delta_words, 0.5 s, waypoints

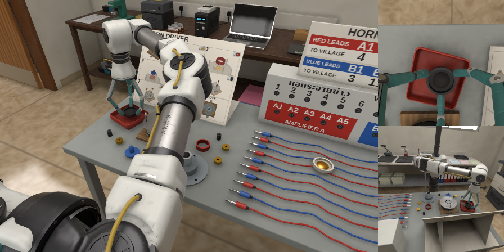R -227 531 785, 0 100 0, 83 0 56, 53, tips 0 -32 199, 28 17 199, -28 16 199. Base. Camera 1385, 0 61 79, 100 0 0

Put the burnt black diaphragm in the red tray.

R down 12 open 1t500499500i501501500m499501500 B500500500
